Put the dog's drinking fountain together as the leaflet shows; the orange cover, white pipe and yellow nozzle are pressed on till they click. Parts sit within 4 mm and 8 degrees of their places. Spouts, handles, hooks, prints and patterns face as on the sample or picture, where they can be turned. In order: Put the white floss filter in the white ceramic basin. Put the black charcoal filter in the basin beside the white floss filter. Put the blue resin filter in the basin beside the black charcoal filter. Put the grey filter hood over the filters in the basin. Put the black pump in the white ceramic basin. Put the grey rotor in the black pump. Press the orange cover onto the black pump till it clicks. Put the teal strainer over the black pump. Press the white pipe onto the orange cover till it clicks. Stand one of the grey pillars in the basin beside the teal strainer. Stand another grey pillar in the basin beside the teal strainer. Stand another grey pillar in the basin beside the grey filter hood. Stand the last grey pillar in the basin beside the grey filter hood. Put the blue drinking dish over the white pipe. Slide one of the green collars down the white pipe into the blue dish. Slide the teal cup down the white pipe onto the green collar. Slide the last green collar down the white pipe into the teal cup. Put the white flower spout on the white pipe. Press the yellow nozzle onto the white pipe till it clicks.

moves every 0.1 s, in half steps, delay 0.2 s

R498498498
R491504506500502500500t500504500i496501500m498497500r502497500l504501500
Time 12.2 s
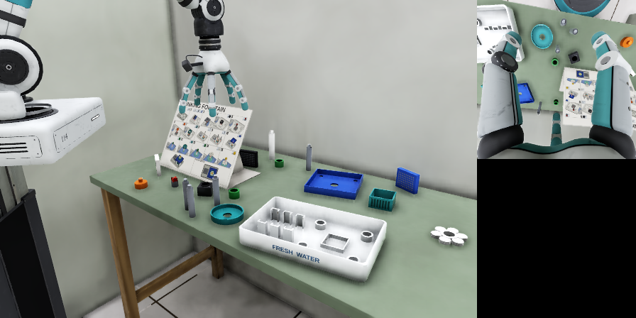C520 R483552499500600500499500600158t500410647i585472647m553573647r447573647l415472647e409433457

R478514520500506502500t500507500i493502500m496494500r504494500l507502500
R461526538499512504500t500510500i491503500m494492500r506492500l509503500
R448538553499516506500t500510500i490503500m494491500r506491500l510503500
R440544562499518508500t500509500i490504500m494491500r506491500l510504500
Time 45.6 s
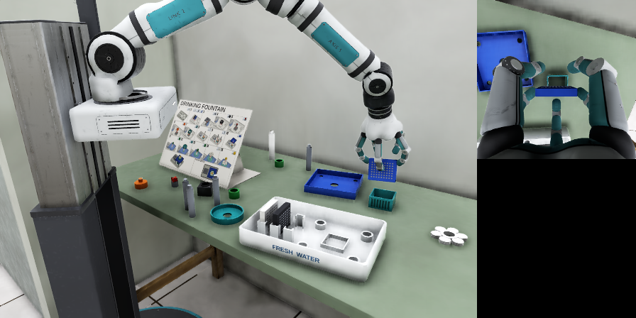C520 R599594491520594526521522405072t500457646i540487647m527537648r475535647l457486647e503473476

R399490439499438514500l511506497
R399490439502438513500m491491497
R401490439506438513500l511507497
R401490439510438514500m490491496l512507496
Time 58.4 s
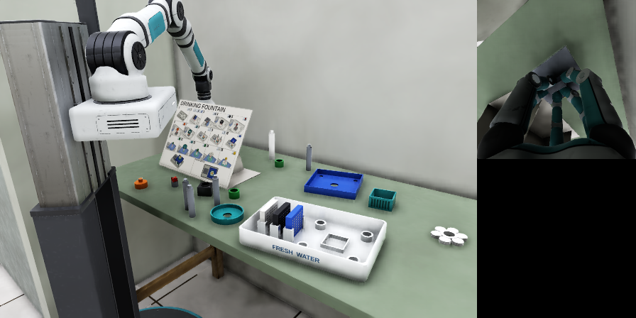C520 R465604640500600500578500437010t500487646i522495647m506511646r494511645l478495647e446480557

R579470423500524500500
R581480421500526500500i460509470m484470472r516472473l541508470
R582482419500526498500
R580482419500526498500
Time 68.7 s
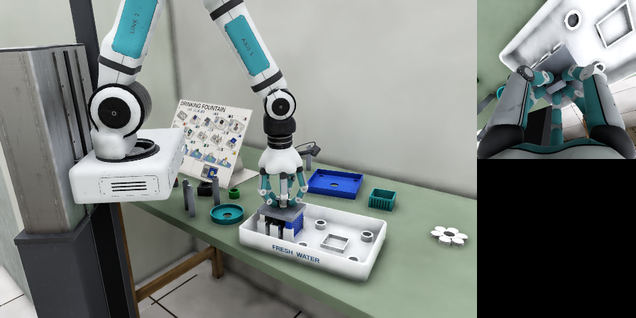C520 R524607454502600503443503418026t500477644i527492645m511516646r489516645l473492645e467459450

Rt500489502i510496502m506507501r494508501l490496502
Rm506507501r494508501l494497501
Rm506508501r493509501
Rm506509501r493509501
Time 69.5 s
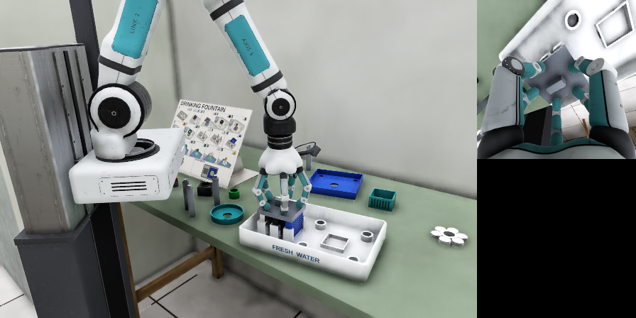C520 R524607454502600503443504418067t500457647i541487647m523532647r476533646l460487647e467459450

R486434520500484498500t500501500
R476430542500468498500
R464458565498452500500
R457492582498440500500
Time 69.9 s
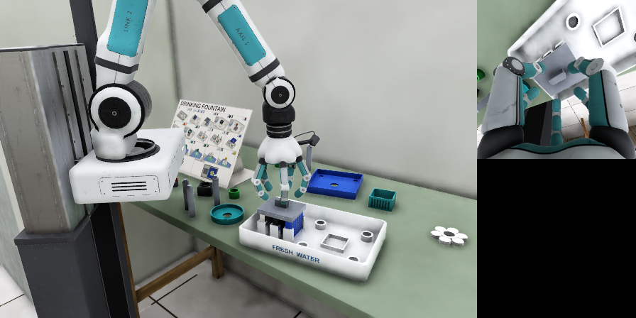C520 R523598455502600503447504415068t500458647i540487647m524534646r476534646l461487647e458456450

R453512589498434500500
R453516589500434500500
R451516589500432500500
R451516589500432500500
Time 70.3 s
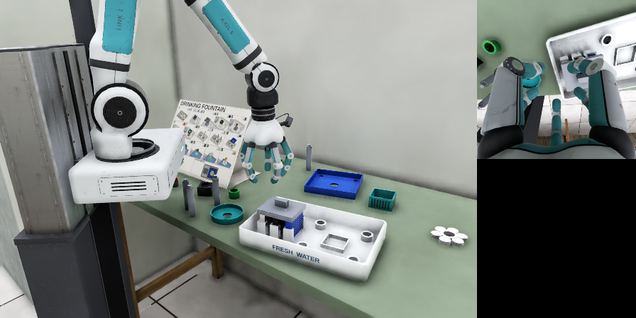C520 R515594472502600502485502401067t500459647i540487647m524533646r476534646l461487647e449454453

R449518588500434500500
R450518586500434500500
R448516584500434500500
R444516583500434502500
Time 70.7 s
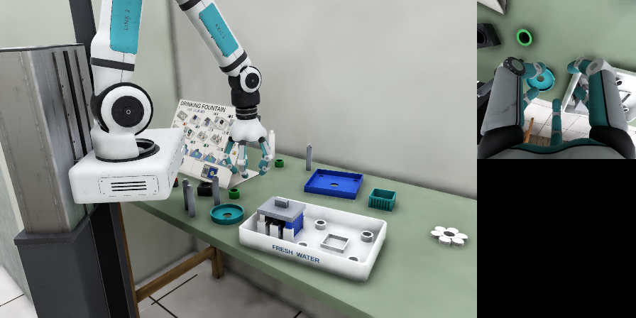C520 R503598493502600501540500408067t500459647i540487647m524533646r476534646l461487647e450455459

R437518580500432502500
R430518573502432502500
R420518559502436500500
R413520543502440500500
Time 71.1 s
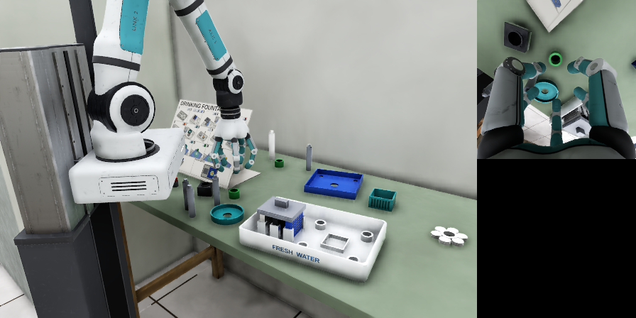C520 R492601509501600500575499434067t500459647i540487647m524533646r476534646l461487647e450456466

R420536526500452502500
R438552515500466502500
R464552508502482502500
R486538501502492502500
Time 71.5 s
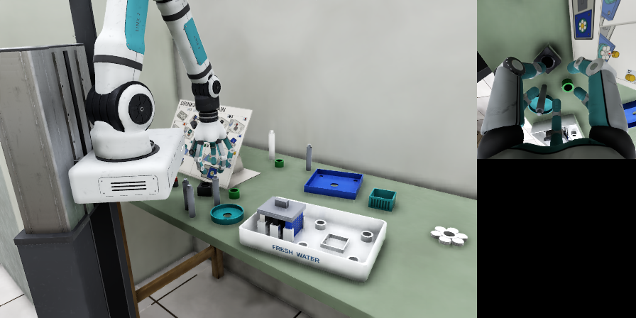C520 R474608519501600500597499474067t500459647i540487647m524533646r476534646l461487647e448458476

R496520497
hold
hold
R500498498
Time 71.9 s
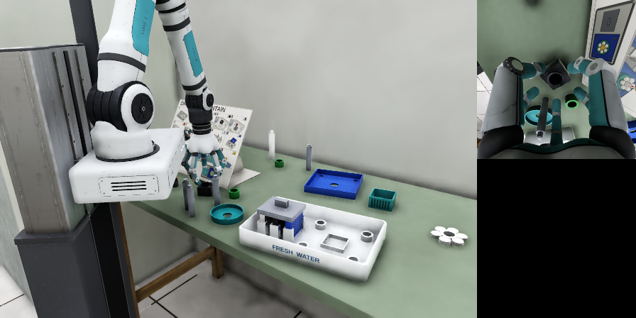C520 R470615520500600500598500480067t500459647i540487647m524533646r476534646l461487647e450460481

hold
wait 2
R502498498
hold
hold
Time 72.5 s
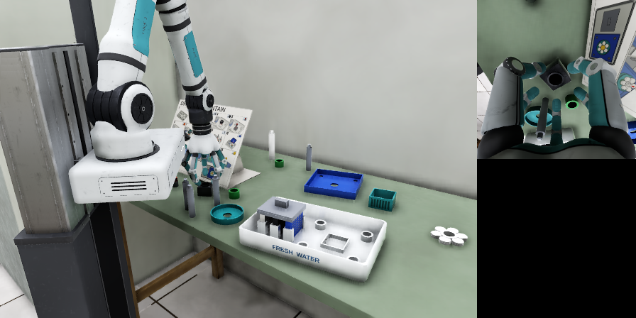C520 R471615520500600500598500480067t500459647i540487647m524533646r476534646l461487647e451460481

hold
R498518498
R500534498
R501538496
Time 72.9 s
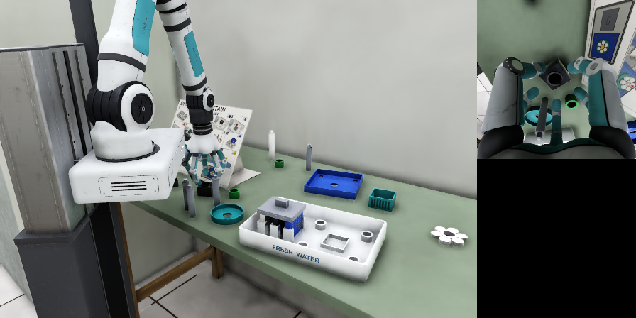C520 R471615520500600500598500480067t500459647i540487647m524533646r476534646l461487647e451460481

R501532496
R501518496
hold
R498498498
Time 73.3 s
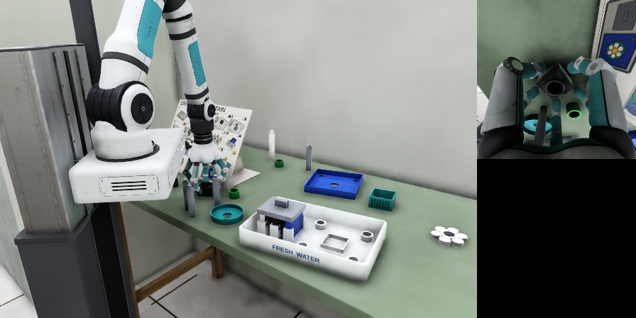C520 R471623520500600500598500480067t500459647i540487647m524533646r476534646l461487647e455465488

hold
R498500500500500498500
hold
R500498498t500503500i496501500m498498500r501498500l503501500
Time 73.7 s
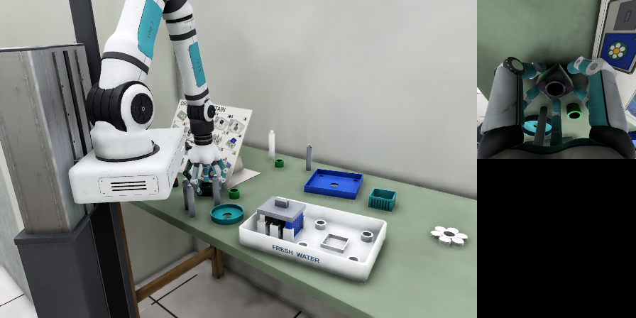C520 R471623520500600500598500480067t500459647i540487647m524533646r476534646l461487647e455465488

Rt500507500i493502500m496495500r503495500l507503500
Rt500510500i490503500m494492500r505492500l510504500
Rt500511500i489504500m493491500r506491500l511504500
Rt500511500i489504500m493490500r507491500l511503500
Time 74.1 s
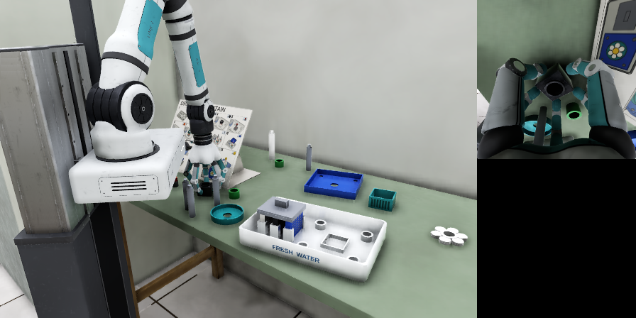C520 R471623520501600500598499480057t500465647i534489647m521530647r478530646l466489647e455465488

Rt500498500i495502500m501500500r501499500l501500500
Rt500507497i492502496m495492496r505493497l509503496
Rt500518491i477507487m486479487r513480488l524507487
Rt500529485i466511477m478469478r521470479l536511477
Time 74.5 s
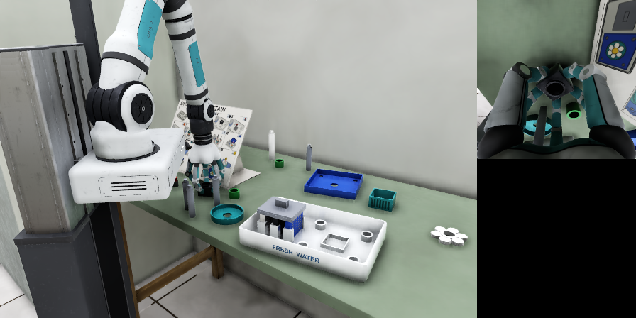C520 R471623520501600500598499480051t500467648i529491648m519528648r480528648l469490648e454465488

Rt500530483i463511475m478468476r521468476l538512474
R498486498m481469478r519470479
R498464498m486469480r515470480
R503436496t500529484m487469480r514470480l537511475
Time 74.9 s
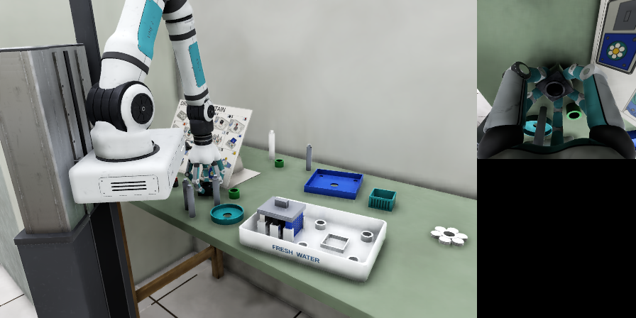C520 R471622520501600500598499480043t500469646i528491646m513525645r486525645l471491646e454464488

R510410490500502500500m487468480r513469480
R528404479500504500500
R554418463500506502500
R574446452500508502500m489468480r512468481l537510475
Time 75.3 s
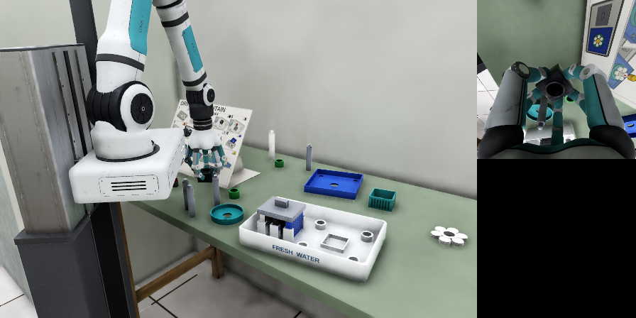C520 R473608519501600501598499479043t500469646i528491646m513525645r486525645l471491646e449458476

R587472445500508500500
R592490440500510500500r511468481
R595498436500510500500m490467481r510468481l538511475
R593500436498510500500
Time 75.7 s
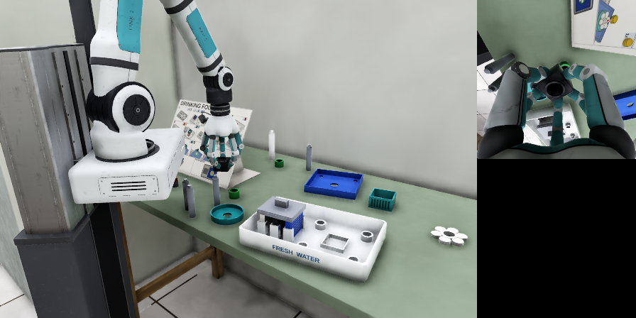C520 R491598507499600501596501472043t500468647i528491646m513525645r486525645l471491646e448455462

R591500433498510500500
R590500429498510498500i464511475m492467481r509468481
R587500424500510498500
R581500421500510500500t500530483r508467481
